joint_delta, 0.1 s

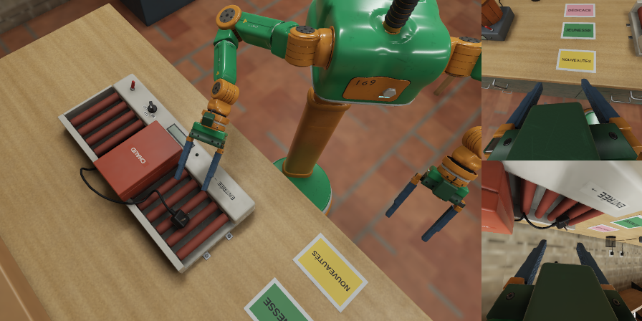R joints -68 44 53 134 24 -33 -133, 333 -421 132, 83 -30 -47, 34 94 0, 62. L joints 119 53 -124 129 -119 42 -124, 415 88 154, 54 -37 -75, -57 -82 -1, 80. Torso joints 862. Camera 636 -312 892, -43 1 -90, -5 100 4

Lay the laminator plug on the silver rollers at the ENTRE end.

R498459626517749464294500 L499499500499500500500500
